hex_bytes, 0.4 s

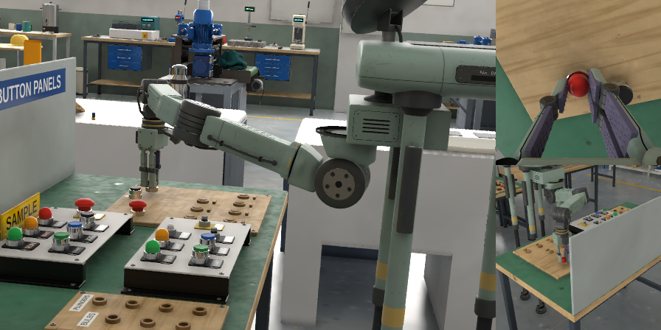R -239 490 2088, 0 100 0, -37 0 -93, 26. Base. Camera 532, 1 20 98, 100 -6 0

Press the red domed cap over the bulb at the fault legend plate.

A10B266977F680077BFEF800800800
